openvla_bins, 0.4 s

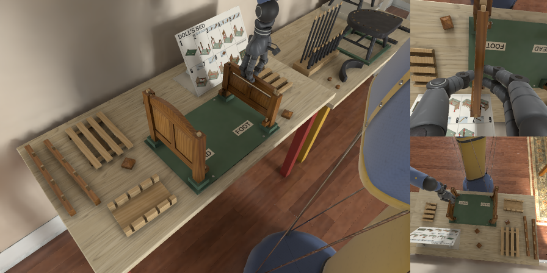R 193 -250 1150, -6 66 75, -73 48 -49, 12, tips 0 -18 176, 15 16 178, -15 16 178. Base. Camera 1694, 2 -64 -77

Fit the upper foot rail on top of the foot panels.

127 133 134 128 128 128 0 128 128 128 128 128 128 128 128 128 128 128 128
